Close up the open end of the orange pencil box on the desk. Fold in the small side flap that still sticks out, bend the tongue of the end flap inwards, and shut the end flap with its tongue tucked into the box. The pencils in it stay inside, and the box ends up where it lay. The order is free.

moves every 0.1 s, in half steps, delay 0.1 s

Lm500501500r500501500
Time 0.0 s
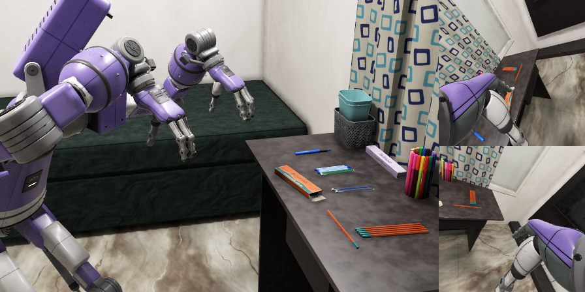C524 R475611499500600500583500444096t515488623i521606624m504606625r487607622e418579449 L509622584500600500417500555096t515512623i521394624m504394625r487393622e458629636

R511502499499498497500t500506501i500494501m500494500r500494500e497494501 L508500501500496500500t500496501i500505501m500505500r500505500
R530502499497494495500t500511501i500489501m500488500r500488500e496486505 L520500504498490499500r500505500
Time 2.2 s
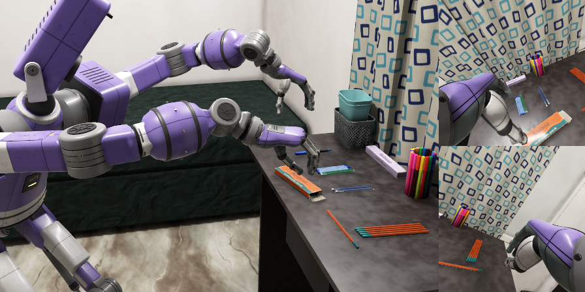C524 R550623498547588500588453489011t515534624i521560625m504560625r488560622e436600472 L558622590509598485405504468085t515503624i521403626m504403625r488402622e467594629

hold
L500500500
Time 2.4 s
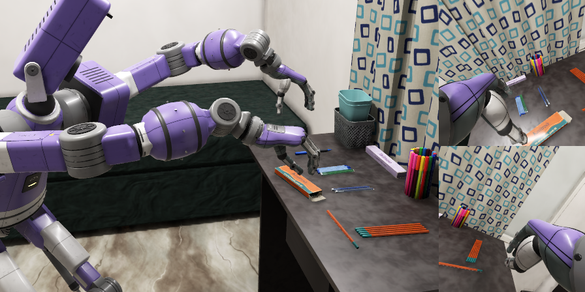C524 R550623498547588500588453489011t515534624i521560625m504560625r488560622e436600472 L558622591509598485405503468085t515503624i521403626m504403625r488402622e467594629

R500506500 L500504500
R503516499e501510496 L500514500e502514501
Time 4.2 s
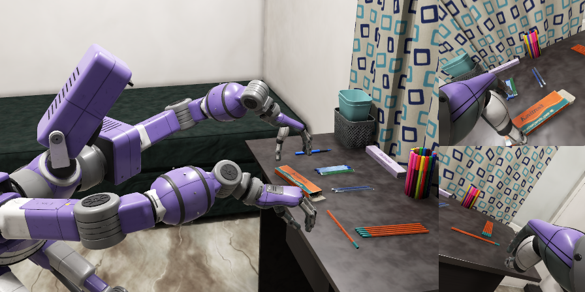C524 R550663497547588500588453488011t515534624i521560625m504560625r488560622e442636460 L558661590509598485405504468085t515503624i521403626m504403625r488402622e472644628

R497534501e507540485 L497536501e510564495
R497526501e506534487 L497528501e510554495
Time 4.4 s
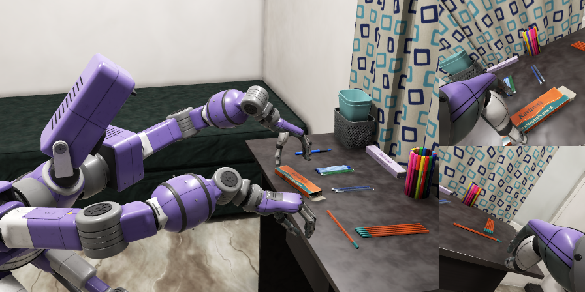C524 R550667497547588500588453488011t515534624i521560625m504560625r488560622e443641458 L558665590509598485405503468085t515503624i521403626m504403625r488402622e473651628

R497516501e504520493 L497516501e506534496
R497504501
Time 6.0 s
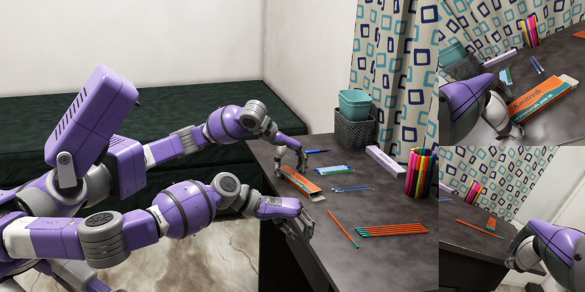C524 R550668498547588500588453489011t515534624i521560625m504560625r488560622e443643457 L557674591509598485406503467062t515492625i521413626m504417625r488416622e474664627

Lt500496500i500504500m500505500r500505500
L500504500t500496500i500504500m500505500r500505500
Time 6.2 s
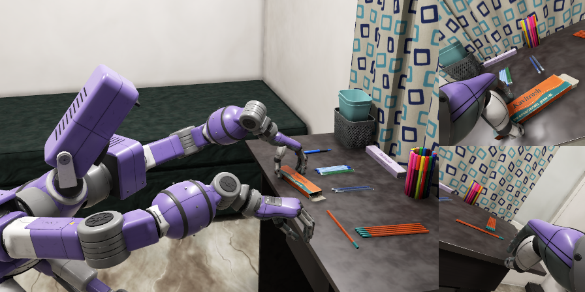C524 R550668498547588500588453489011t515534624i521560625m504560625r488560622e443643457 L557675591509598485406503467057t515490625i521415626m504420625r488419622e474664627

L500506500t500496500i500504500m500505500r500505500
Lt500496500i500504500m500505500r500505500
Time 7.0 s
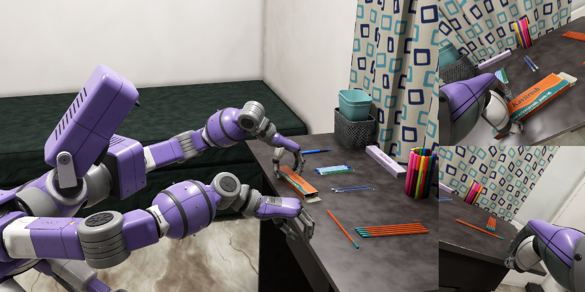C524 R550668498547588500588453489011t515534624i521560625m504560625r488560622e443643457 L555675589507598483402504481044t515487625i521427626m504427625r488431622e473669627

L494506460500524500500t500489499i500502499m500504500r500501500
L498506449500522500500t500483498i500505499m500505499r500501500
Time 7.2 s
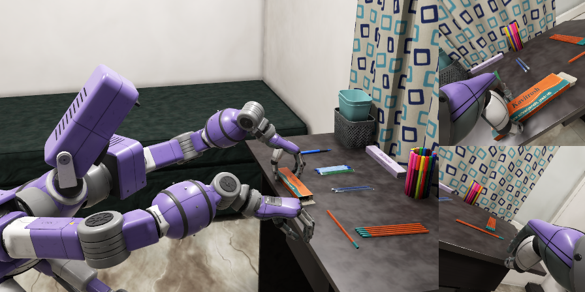C524 R550668498547588500588453489011t515534624i521560625m504560625r488560622e443643457 L554676585505598483401504491043t516485625i521426626m504428626r488432622e474668627

L501504439500520500500t500483497i500508498m500505498
L505504434500516500500t500483497i500509498m500506498r500502499
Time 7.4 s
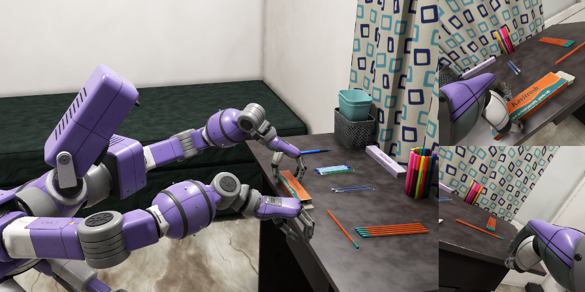C524 R550668498547588500588453489011t515534624i521560625m504560625r488560622e443643457 L554676580504598483400504497041t516484625i521426626m504429625r488431622e474667627

L508504429498514499500r500503499
L510504425498512499500
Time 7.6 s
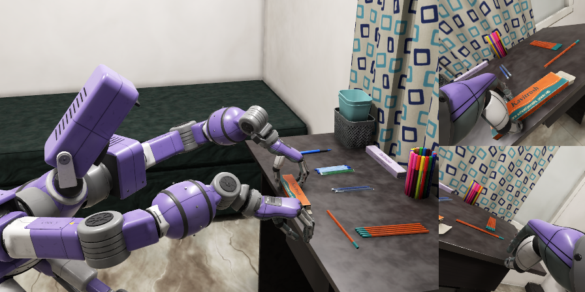C524 R550668498547588500588453489011t515534624i521560625m504560625r488560622e443643457 L555676571503599483400504504040t515483624i521427625m504429625r487431622e474653627

L510504423498508499500r500502499
L513504420498506499500
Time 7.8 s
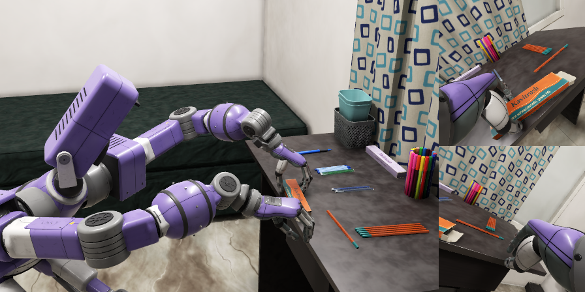C524 R550668498547588500588453489011t515534624i521560625m504560625r488560622e443643457 L556676563502599483400504507040t515484624i521427625m504429625r487431622e475641623

L514504418498506499500
L514504418498504499500
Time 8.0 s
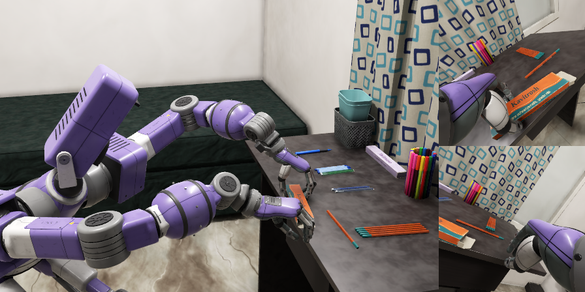C524 R550668498547588500588453489011t515534624i521560625m504560625r488560622e443643457 L557676554502599483401503510040t515484624i521427625m504429625r487431621e478632618

L515504421498502499500
L514504431
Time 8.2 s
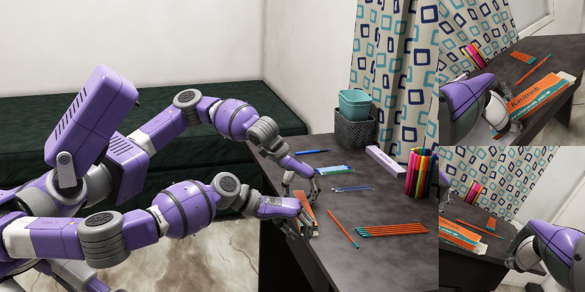C524 R550668498547588500588453489011t515534624i521560625m504560625r488560622e443643457 L559676546501599483401503511040t515484624i521427625m504429625r487431621e481627611

L512504439
L510504457498500499500t503484497i500508499m500505499r500501500
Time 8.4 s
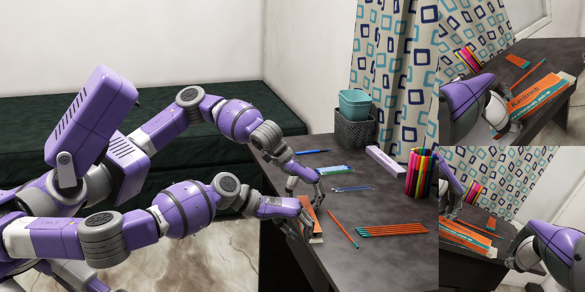C524 R550668498547588500588453489011t515534624i521560625m504560625r488560622e443643457 L560676539501598483401503511040t515484624i521427625m504429625r487431621e483624605

L507504471
hold
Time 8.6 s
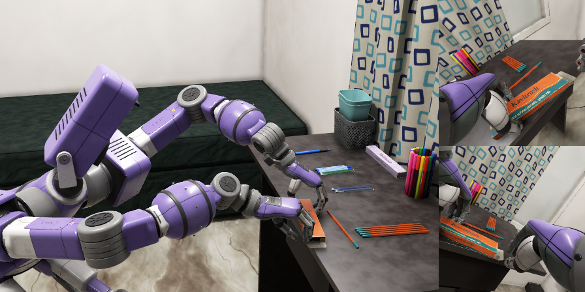C524 R550668498547588500588453489011t515534624i521560625m504560625r488560622e443643457 L561676536501598482401503511040t516483624i521427625m504429625r487431621e485622603

L501504496
hold
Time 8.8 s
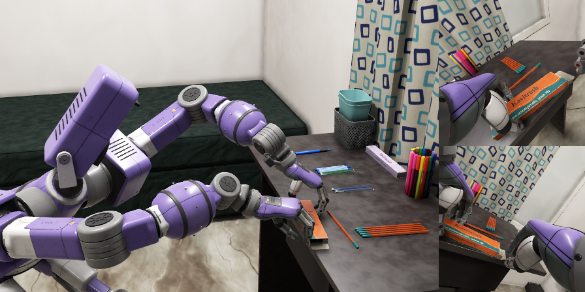C524 R550668498547588500588453489011t515534624i521560625m504560625r488560622e443643457 L561676535502598482401504511040t516483624i521426625m504429625r487431621e485622602

Lt500484497r500502500
R504504499500498500500
R521516500501490496500
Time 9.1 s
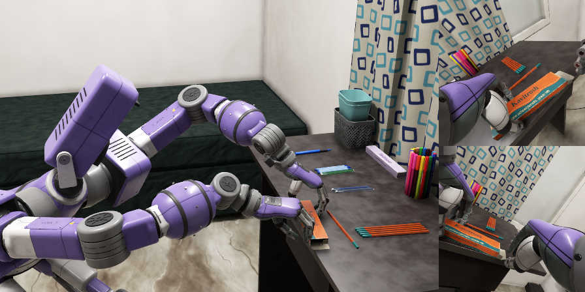C524 R550668498547588500588453489011t515534624i521560625m504560625r488560622e443644457 L561676535502598482401504511040t516483624i521426625m504429625r487432621e485622602

R534524500502484494500
R525518500501488496500
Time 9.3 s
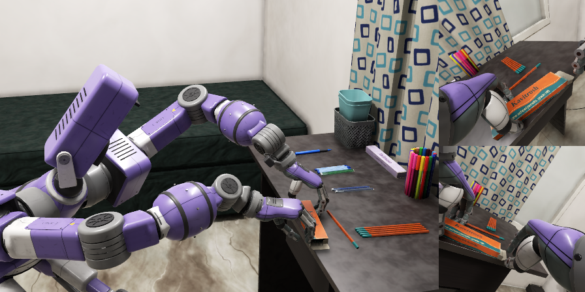C524 R553671498549587503587452493011t515534624i521560625m504560625r488560622e444646458 L561676535502598482401504511040t516483624i521426625m504429625r487432622e485622602

L500506500
hold
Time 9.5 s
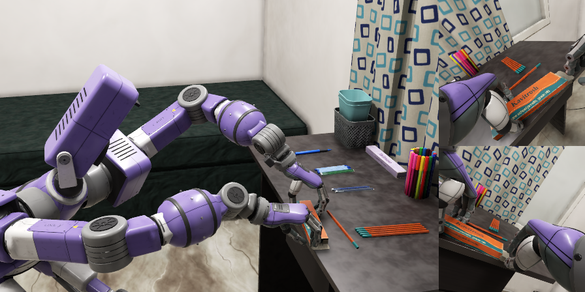C524 R555672498549587505587451496011t515534624i521560625m504560625r488560622e444647459 L561676535502598482401504511040t516483624i521427625m504429625r487432622e485622602

L500504500
R502502501
R504504501 L500506500t499484497r501502499
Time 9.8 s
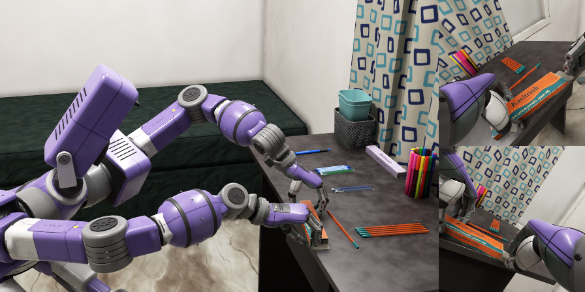C524 R555672498549587505587451496011t515534624i521560625m504560625r488560622e444647459 L561676535502598482401504511040t516483624i521426625m504429625r487432622e485622602

R506506500
R511506499
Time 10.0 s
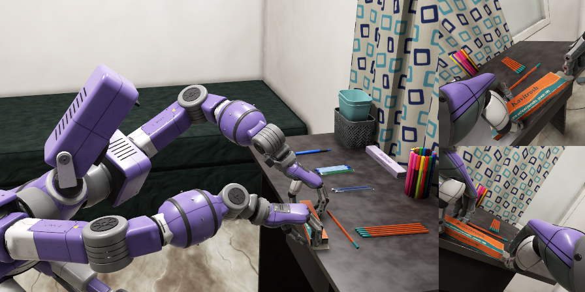C524 R555672498549587505587451496011t515534624i521560625m504560625r488560622e445648460 L561676535502598482401504511040t516483624i521426625m504429625r488432621e485622602

R513504500
R512502502
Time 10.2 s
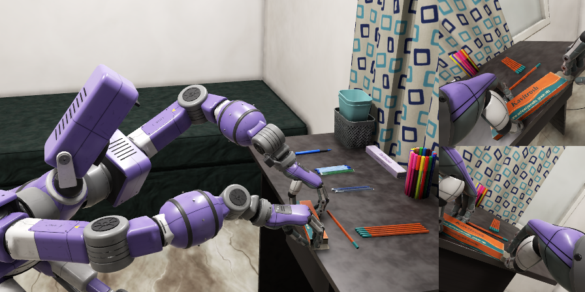C524 R556673498549587505587451496011t515534624i521560625m504560625r488560622e445648461 L561676535502598482401504511040t516483624i521426625m504429625r488432621e485622602

R510500501
R511500499
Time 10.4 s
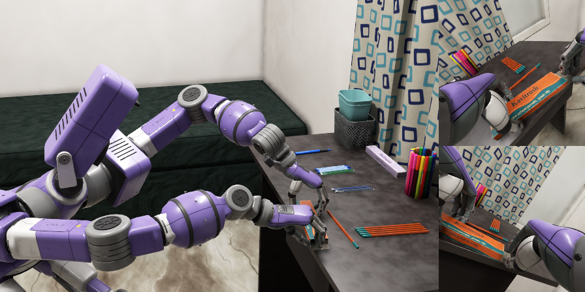C524 R558673498549587505587451496011t515534624i521560625m504560625r488560622e446648462 L561676535502598482401504511040t516483624i521426625m504429625r488432621e485622602

R512500502
R512500502
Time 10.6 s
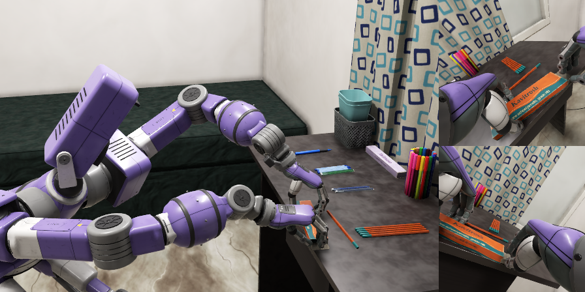C524 R559673498549587505587451496011t515534624i521560625m504560625r488560622e446648464 L561676535502598482401504511040t516483624i521426625m504429625r488432621e485622602

R512500502
R511500504
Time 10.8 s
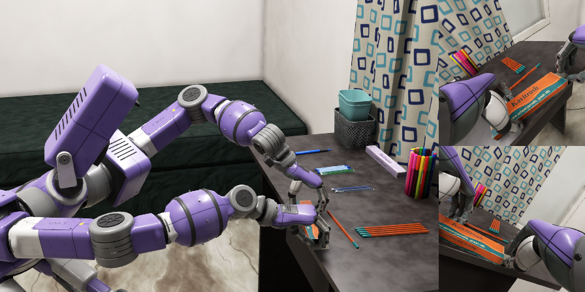C524 R560673498549587505587451496011t515534624i521560625m504560625r488560622e447649466 L561676535502598482401504511040t516483624i521426625m504429625r488432621e485622602

R509500505
R507500504
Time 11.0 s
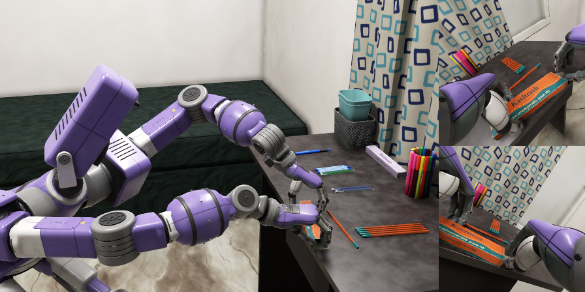C524 R561673499549587505587451496011t515534624i521560625m504560625r488560622e447649468 L561676535502598482401504511040t516483624i521426625m504429625r488432621e485622602

R503500503 Lt498484497m501505499r500501500
R501500504
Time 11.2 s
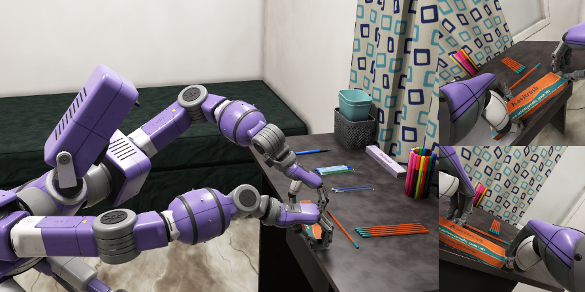C524 R562673499549587505587451496011t515534624i521560625m504560625r488560622e448649469 L561676535502598482401504511040t516483624i521426625m504429625r488432621e485622602

R501500504
R501502504
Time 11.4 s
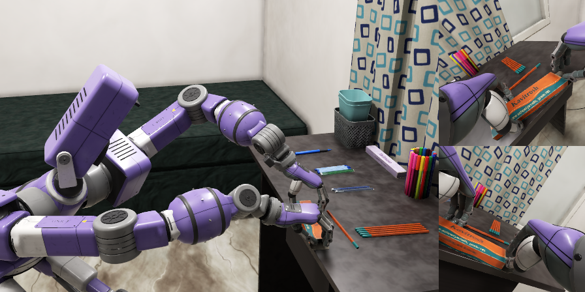C524 R562673500549587505587451496011t514534624i521560625m504560625r488560622e448649469 L561676535502598482401504511040t516483624i521426625m504429625r488431621e485622602

R501502504t501500500
R500500506
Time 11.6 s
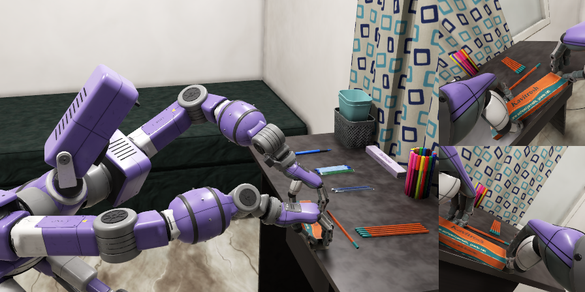C524 R562673500549587505587451496011t514534624i521560625m504560625r488560622e448649469 L561676535502598482401504511040t516483624i521426625m504429625r488431621e485622602

R501500498t502500500
Rt503500500
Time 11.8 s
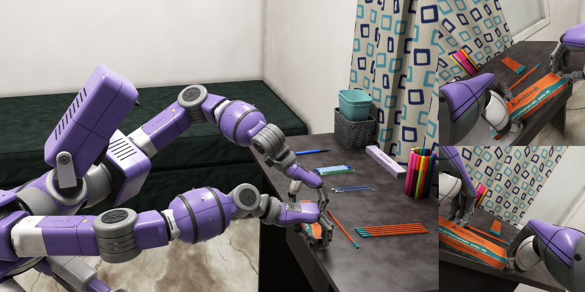C524 R562673500549587505587451496011t513534624i521560625m504560625r488560622e448649469 L561676535502598482401504511040t515483624i521427625m504429625r488431621e485622602

hold
hold
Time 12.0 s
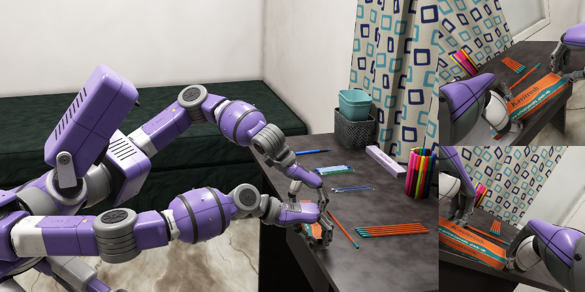C524 R562673500549587505587451496011t515534624i521560625m504560625r488560622e448649469 L561676535502598482401504511040t515483624i521427625m504429625r488431621e485622602

Rt502501500
hold
R504500501
R510500501t502500500
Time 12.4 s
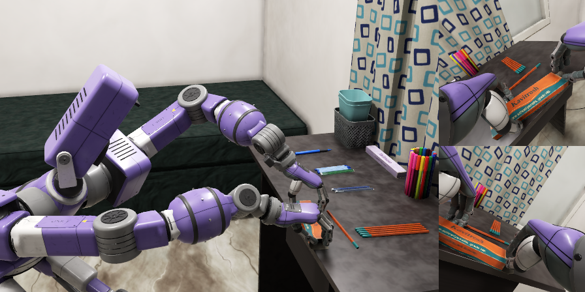C524 R562673500549587505587451496011t515534624i521560625m504560625r488560622e448649469 L561676535502598482401504511040t515483624i521427625m504429625r488431621e485622602

R511500497
R511498487
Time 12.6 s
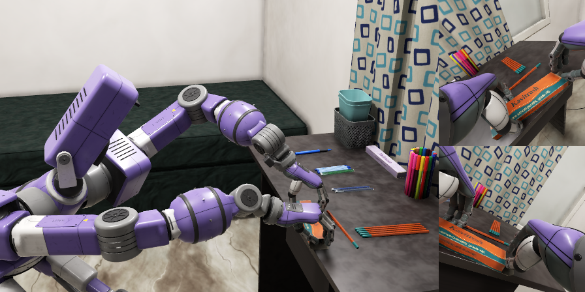C524 R563673500549587505587451496011t515534624i521560625m504560625r488560622e448649471 L561676535502598482401504511040t515483624i521427625m504429625r488431621e485622602

R511496474t502501500
R508498463t500501500
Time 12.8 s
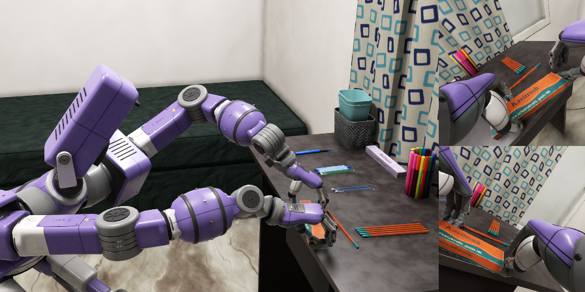C524 R564672497549587505587451496011t516534624i521560625m504560625r488560622e448649472 L561676535502598482401504511040t515483624i521427625m504429625r488431621e485622602

R503502465t499500500
R502510475
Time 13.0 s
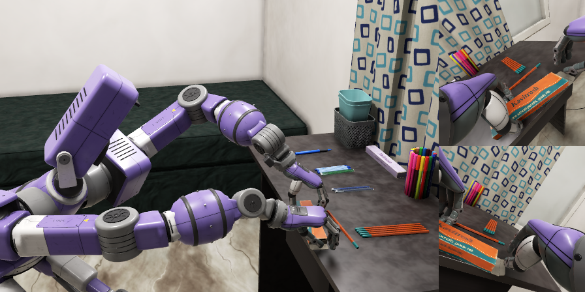C524 R564672493549587505587451496010t516535624i521560625m504560625r488560622e448650470 L561676535502598482401504511040t515483624i521427625m504429625r488431621e485622602

R501514490
Rt499500500
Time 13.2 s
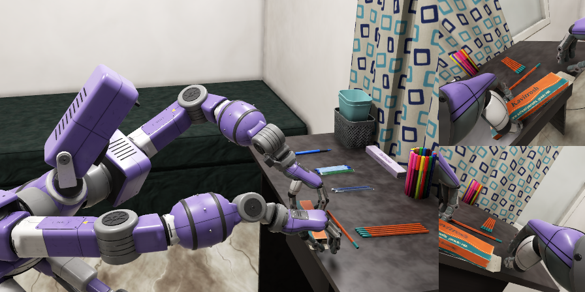C524 R564674492549587505587451496011t516534624i521560625m504560625r488560622e448650469 L561676535502598482401504511040t515483624i521427625m504429625r488431621e485622602

hold
hold
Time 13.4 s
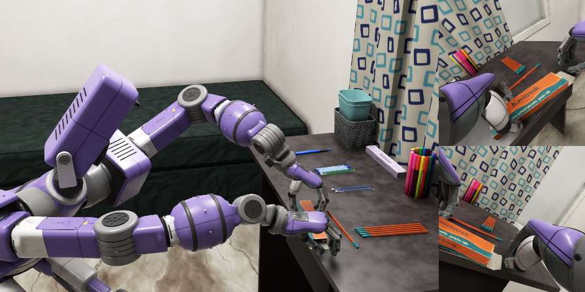C524 R564674492549587505587451496011t515534624i521560625m504560625r488560622e448651469 L561676535502598482401504511040t515483624i521427625m504429625r488431621e485622602

hold
R502502501
R502506501
R500506500
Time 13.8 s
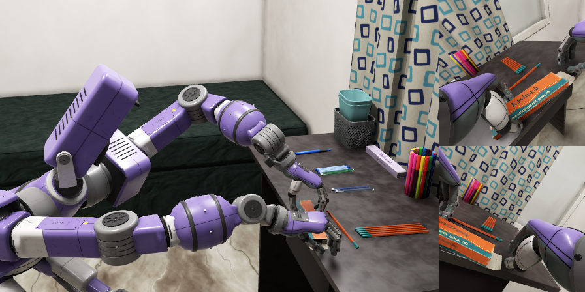C524 R565674492549587505587451496011t515534624i521560625m504560625r488560622e448651469 L561676535502598482401504511040t515483624i521427625m504429625r488431621e485622602

R500506500
hold
